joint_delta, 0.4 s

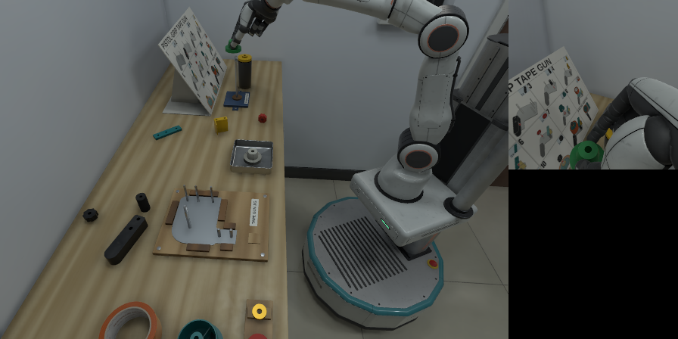R joints 43 7 79 -47 63 69, 513 -517 1100, 49 -20 -85, -34 -94 2, 14, tips 22 41 176, 22 89 178, 9 63 89, -14 60 80, -31 59 72. Torso joints 305. Base. Camera 815 475 1481, -26 -66 -70, -94 35 2

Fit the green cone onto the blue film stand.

R513495534492472529487t502519495i503482494m500500500r500500500l501499501 B500500500
